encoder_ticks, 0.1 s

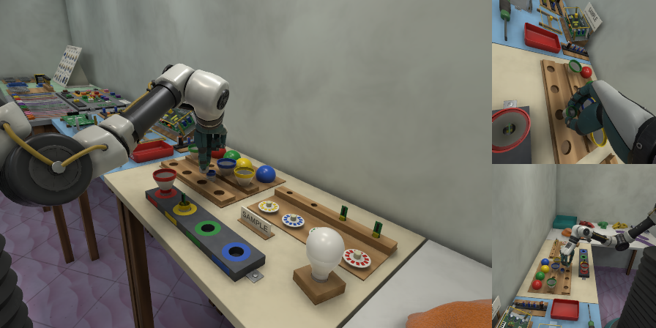R joints 21 25 94 44 -81 -27, 525 -316 74, -1 2 -100, 85 52 0, 20, tips 15 28 124, 24 64 125, 6 63 125, -10 40 60, -21 39 54. Torso joints 374. Base. Camera -51 -738 372, 82 42 -39, 48 -88 4
2289,2333,3114,2549,1126,1744,20,15,28,124,24,64,125,6,63,125,-10,40,60,-21,39,54,374,0,0,2048

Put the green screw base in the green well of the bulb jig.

2245,2441,3128,2723,1123,1650,5,15,36,123,23,59,124,6,61,124,-10,41,58,-21,40,52,374,0,0,2048
